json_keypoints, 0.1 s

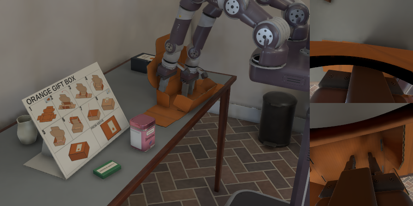R 479 -45 796, 11 -1 -99, -12 -99 0, 40. L 530 117 870, 27 -4 -96, -13 -99 0, 0. Base. Camera -266 1573 1579, 45 -78 -43, -87 -50 0
{"right": {"points": [465.6, -43.5, 915.4, 482.5, -14.9, 796.3, 475.5, -74.5, 796.1]}, "left": {"points": [498.0, 121.3, 986.0, 528.8, 106.7, 870.5, 531.3, 126.6, 870.4]}, "base": [0.0, 0.0, 0.000]}

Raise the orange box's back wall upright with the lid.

{"right": {"points": [465.6, -44.7, 906.0, 482.2, -15.8, 786.9, 474.9, -75.4, 786.6]}, "left": {"points": [500.9, 121.7, 976.2, 531.3, 107.1, 860.6, 533.8, 126.9, 860.5]}, "base": [0.2, 0.0, 0.000]}
